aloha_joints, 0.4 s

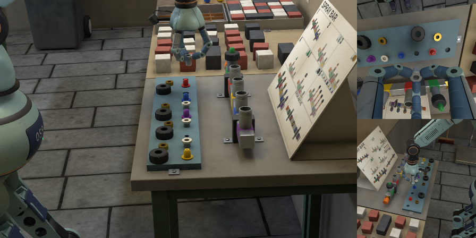R joints -17 26 100 -2 46 -34, 471 149 117, 1 1 -100, 61 79 2, 18, tips 0 -18 131, 14 8 132, -15 8 131. Torso joints 282. Base. Camera 447 -1407 647, -1 91 -41, 100 -1 -4
[-0.296, 0.458, 1.752, -0.040, 0.796, -0.597, 0.13, 0.000, -0.018, 0.131, 0.014, 0.008, 0.132, -0.015, 0.008, 0.131, 0.282, 0.000, 0.000, 0.000]

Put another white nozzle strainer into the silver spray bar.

[-0.224, 0.536, 1.452, -0.025, 1.018, -0.463, 0.02, 0.000, -0.015, 0.130, 0.008, 0.006, 0.128, -0.009, 0.006, 0.128, 0.282, 0.000, 0.000, 0.000]
